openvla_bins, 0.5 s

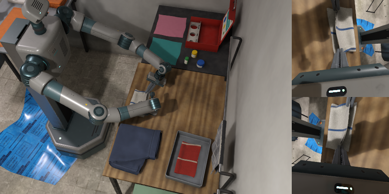R -38 106 1835, -34 23 91, 89 39 23, 3. L 11 -38 1928, -44 58 69, -89 -39 -23, 3. Base. Camera 2436, -2 -54 -84

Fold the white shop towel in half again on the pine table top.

133 131 130 129 125 130 1 133 131 130 129 125 130 1 128 128 128
